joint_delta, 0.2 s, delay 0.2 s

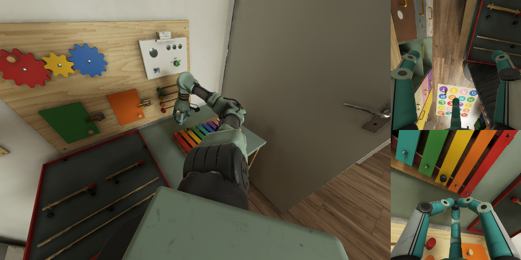R joints -25 70 47 86 127 -129 -20, 294 -648 112, 13 15 -98, 62 76 20, 8, tips 0 -12 146, 10 5 145, -12 6 146. L joints 113 19 -103 70 -105 113 -78, 577 117 290, 0 0 -100, 0 -100 0, 142, tips 0 82 147, 71 -41 147, -71 -41 147. Torso joints 248. Base. Head -75 41. Camera 47 -84 591, 20 -72 -66, -96 -27 0

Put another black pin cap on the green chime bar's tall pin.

R427446587528432411495492t500514492i482492489m518488487 L500499500499500500499500 B500500500 E501500
